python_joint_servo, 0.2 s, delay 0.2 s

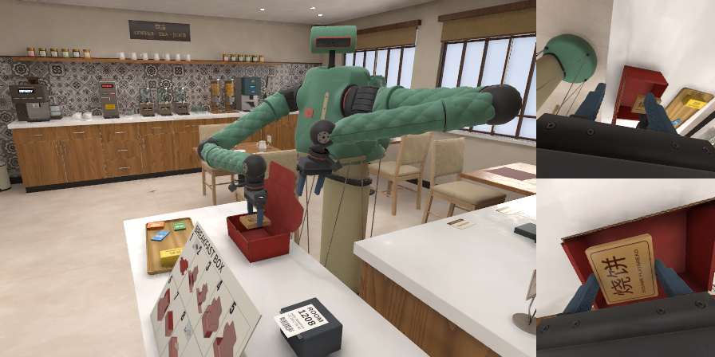R joints 63 13 -81 99 -116 96 98, 658 167 977, 0 0 -100, -27 -96 0, 83. L joints 111 77 -120 128 -86 68 123, 582 367 1125, 3 -22 -97, 96 -26 9, 60. Torso joints 839. Base. Camera 1375 1091 1499, -62 -73 -29, -76 65 0
right.servo_j([1.098, 0.226, -1.408, 1.731, -2.033, 1.678, 1.711])
right.gripper.move(0.083)
left.servo_j([1.932, 1.340, -2.092, 2.235, -1.493, 1.193, 2.144])
left.gripper.move(0.060)
torso.move(0.839)
base.move(0.000, 0.000, 0.000)

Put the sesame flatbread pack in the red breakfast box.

right.servo_j([1.037, 0.197, -1.466, 1.699, -2.101, 1.619, 1.722])
right.gripper.move(0.078)
left.servo_j([1.932, 1.337, -2.092, 2.234, -1.494, 1.193, 2.146])
